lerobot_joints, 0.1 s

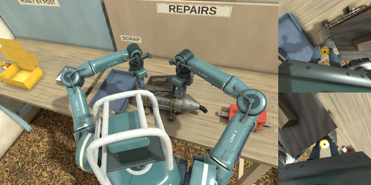R joints 124 21 -102 86 -59 94 -3, 453 -68 175, 0 0 -100, 90 -43 0, 28. L joints 128 34 -109 90 -59 93 11, 460 157 174, 0 -1 -100, -67 -74 1, 28. Torso joints 268. Base. Camera -171 -165 921, 57 31 -76, 33 -93 -13
{"right_j1.pos": 123.9, "right_j2.pos": 21.4, "right_j3.pos": -102.3, "right_j4.pos": 85.6, "right_j5.pos": -58.7, "right_j6.pos": 93.6, "right_j7.pos": -2.5, "right_grip.pos": 25, "left_j1.pos": 127.9, "left_j2.pos": 33.6, "left_j3.pos": -109.0, "left_j4.pos": 90.4, "left_j5.pos": -58.7, "left_j6.pos": 93.4, "left_j7.pos": 10.5, "left_grip.pos": 25, "t1.pos": 268.4, "forward.pos": 0.0, "left.pos": 0.0, "turn_left.pos": 0.0}

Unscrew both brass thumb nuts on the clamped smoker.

{"right_j1.pos": 121.0, "right_j2.pos": 22.2, "right_j3.pos": -97.9, "right_j4.pos": 85.8, "right_j5.pos": -61.5, "right_j6.pos": 95.8, "right_j7.pos": -32.0, "right_grip.pos": 18, "left_j1.pos": 130.7, "left_j2.pos": 32.3, "left_j3.pos": -113.1, "left_j4.pos": 90.0, "left_j5.pos": -56.3, "left_j6.pos": 91.1, "left_j7.pos": 40.0, "left_grip.pos": 18, "t1.pos": 267.9, "forward.pos": 0.0, "left.pos": -0.1, "turn_left.pos": 0.0}
